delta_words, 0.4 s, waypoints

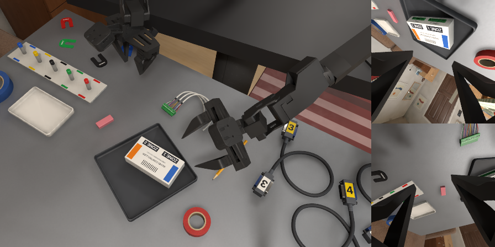R -115 565 522, -11 99 -12, 71 -1 -71, 59. L 37 574 287, -76 64 -12, 44 36 -82, 66. Camera 689, 3 85 53, 100 -4 0

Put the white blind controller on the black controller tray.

R right 0 tipaway 0 L right 31 up 41 away 3 ccw 1
